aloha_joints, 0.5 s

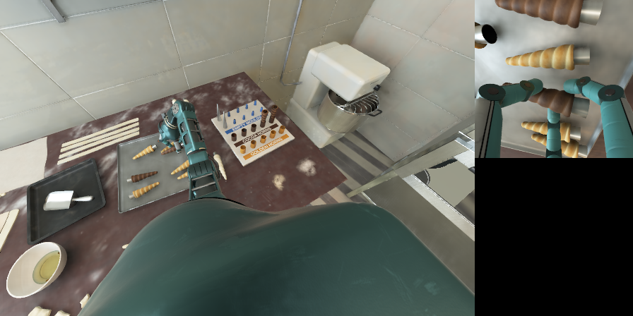R joints 8 41 68 45 -91 120, 620 23 828, 1 13 -99, -47 -87 -12, 34, tips 0 -25 151, 21 12 151, -24 14 151. Torso joints 594. Base. Camera 89 -32 1472, 44 -24 -86, -48 -88 0
[0.138, 0.716, 1.194, 0.777, -1.592, 2.092, 0.23, 0.000, -0.025, 0.151, 0.021, 0.012, 0.151, -0.024, 0.014, 0.151, 0.594, 0.000, 0.000, 0.000]

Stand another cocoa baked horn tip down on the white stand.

[0.112, 0.770, 1.360, 0.487, -1.768, 2.099, 0.13, 0.000, -0.023, 0.150, 0.015, 0.009, 0.149, -0.014, 0.008, 0.147, 0.594, 0.000, 0.000, 0.000]
